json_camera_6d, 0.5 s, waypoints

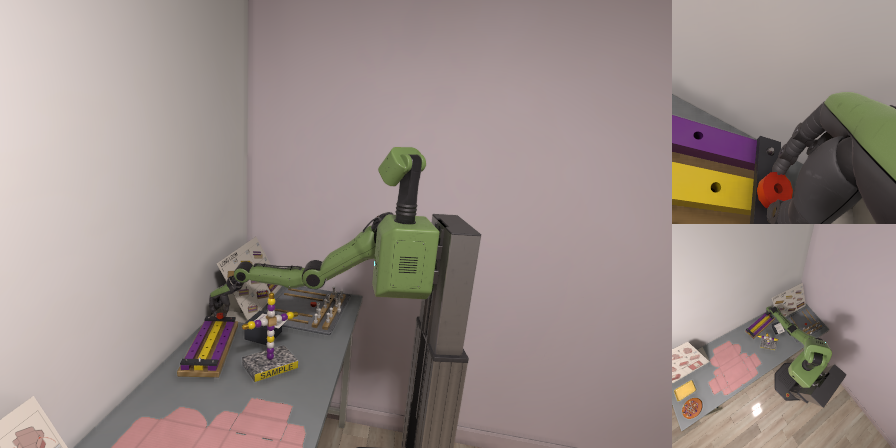R -480 367 1678, -6 96 26, -95 -13 27, 12, tips 10 26 124, 20 63 125, 7 45 69, -10 42 62. Base. Camera 895, 6 -96 -26
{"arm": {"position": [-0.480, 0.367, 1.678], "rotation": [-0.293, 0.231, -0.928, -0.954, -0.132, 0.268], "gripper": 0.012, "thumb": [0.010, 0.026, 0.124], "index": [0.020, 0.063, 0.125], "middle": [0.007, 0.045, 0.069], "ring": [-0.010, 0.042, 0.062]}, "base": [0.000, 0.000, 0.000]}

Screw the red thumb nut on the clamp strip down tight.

{"arm": {"position": [-0.479, 0.366, 1.677], "rotation": [-0.291, 0.236, -0.927, -0.955, -0.132, 0.266], "gripper": 0.021, "thumb": [0.015, 0.021, 0.124], "index": [0.016, 0.070, 0.125], "middle": [0.007, 0.045, 0.069], "ring": [-0.010, 0.042, 0.061]}, "base": [0.000, 0.000, 0.000]}
